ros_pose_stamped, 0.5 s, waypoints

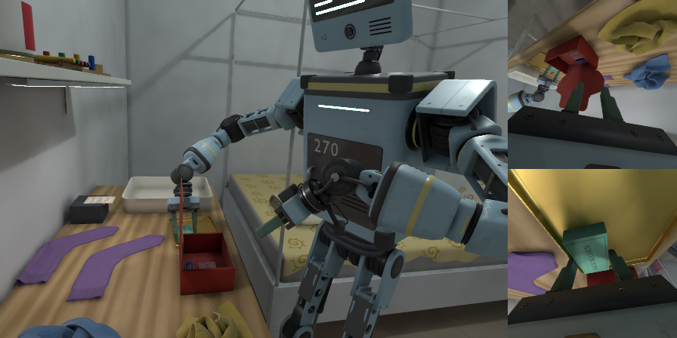R 380 -398 29, 12 48 -87, -97 24 -1, 58. L 395 76 238, 33 -63 -71, 89 46 0, 32. Base. Camera 796 560 523, -57 -78 -24, -82 57 7
right_pose: {position: {x: 0.3796, y: -0.3979, z: 0.0286}, orientation: {x: -0.597, y: 0.759, z: 0.158, w: 0.205}}
right_gripper: {position: 0.0579}
left_pose: {position: {x: 0.3952, y: 0.0756, z: 0.2380}, orientation: {x: 0.480, y: 0.789, z: -0.198, w: 0.328}}
left_gripper: {position: 0.0318}
base: {forward: 0.0000, left: 0.0000, turn_left: 0.000}

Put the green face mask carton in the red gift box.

right_pose: {position: {x: 0.3795, y: -0.3979, z: 0.0356}, orientation: {x: -0.596, y: 0.760, z: 0.157, w: 0.206}}
right_gripper: {position: 0.0521}
